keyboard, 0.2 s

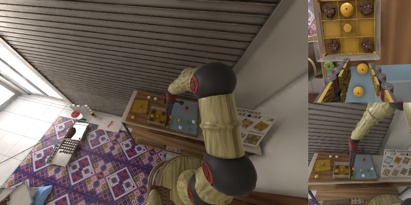R 113 827 470, -1 100 -1, 25 1 97, 39. Base. Camera 945, -1 83 56, 100 1 0

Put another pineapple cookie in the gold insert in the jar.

> d20 f25 s2
